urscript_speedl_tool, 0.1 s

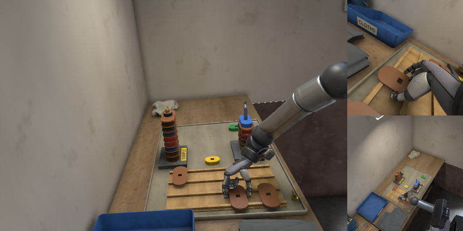R 130 593 754, -2 91 -41, -100 0 5, 38, tips 13 4 104, 13 74 105, 5 37 63, -8 34 56. Base. Camera 622, -4 38 92, 99 11 0

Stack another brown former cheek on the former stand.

speedl(in_tool([0.000, 0.000, 0.000, 0.00, 0.00, 0.00]), a=5)
rq_move(163)
set_thumb([0.000, 0.011, 0.000])
set_index([0.000, -0.024, 0.000])
set_middle([0.000, 0.000, 0.000])
set_ring([0.000, 0.000, 0.000])
set_base([0.000, 0.000, 0.00])
